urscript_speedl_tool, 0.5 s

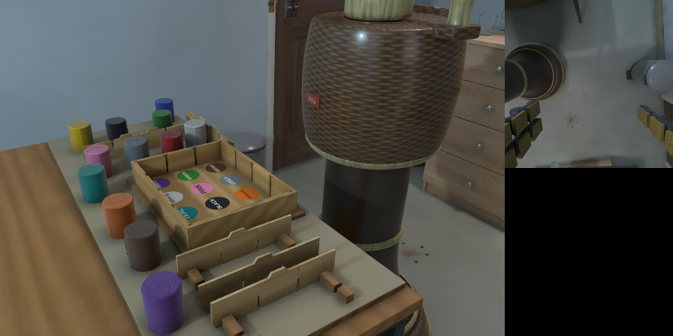R 98 202 1564, 0 100 0, -41 0 91, 132. Base. Camera 1257, 0 45 89, 100 0 0

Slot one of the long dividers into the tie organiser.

speedl(in_tool([0.038, -0.030, 0.014, 0.01, 0.00, -0.16]), a=5)
rq_move(77)
set_base([0.000, 0.000, 0.000])
